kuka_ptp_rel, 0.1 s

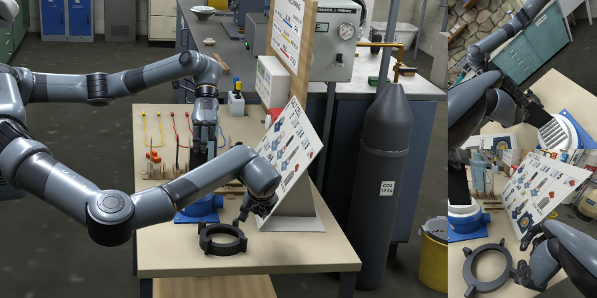R joints 45 63 -31 83 101 -69 -10, 640 -276 962, -21 30 -93, 82 57 0, 7, tips 17 30 107, 25 62 109, 6 44 75, -13 40 67. L joints 74 27 -39 74 102 -89 -49, 584 -54 1066, -3 -8 -100, 31 95 -9, 0, tips 16 -39 123, 24 -56 125, 6 -55 125, -13 -42 57. Torso joints 630. Camera 24 -1535 1744, 36 84 -39, 93 -37 6

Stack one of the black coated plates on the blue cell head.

R: GRIP(6.9)
L: GRIP(3.9)
L: SET_thumb({thumb_x 0.1, thumb_y 1.4, thumb_z 0.0})
L: SET_index({index_x 0.1, index_y -2.2, index_z 0.1})
L: SET_middle({middle_x 0.0, middle_y -2.2, middle_z 0.1})
